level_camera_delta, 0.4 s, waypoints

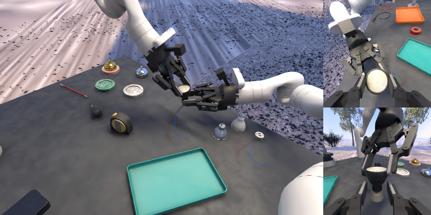R 103 411 542, -98 17 6, 6 0 100, 44. L 68 366 547, 62 73 -29, -54 12 -83, 48. Camera 516, 1 64 77, 100 -2 0

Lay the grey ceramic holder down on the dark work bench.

R501501500499500477500 L509498499501499519490
